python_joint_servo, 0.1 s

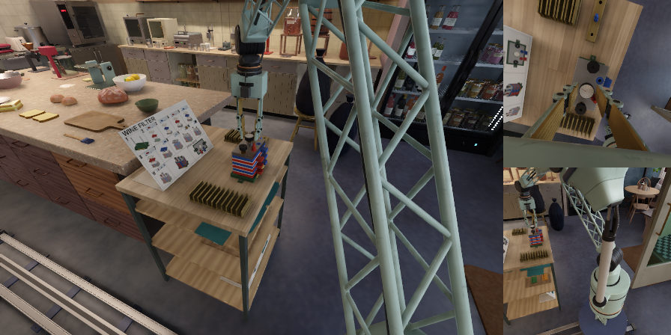R joints 2 32 88 0 60 -151, 841 -35 1041, 0 0 -100, -52 -85 0, 47. Torso joints 21. Base. Head -16 37. Camera 63 185 1465, 77 -23 -60, -28 -96 0
arm.servo_j([0.043, 0.558, 1.541, 0.002, 1.040, -2.638])
arm.gripper.move(0.047)
torso.move(0.021)
base.move(0.000, 0.000, 0.000)
head.move(-0.286, 0.643)

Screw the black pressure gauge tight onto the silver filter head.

arm.servo_j([0.043, 0.554, 1.548, 0.002, 1.029, -2.900])
arm.gripper.move(0.036)
head.move(-0.284, 0.643)
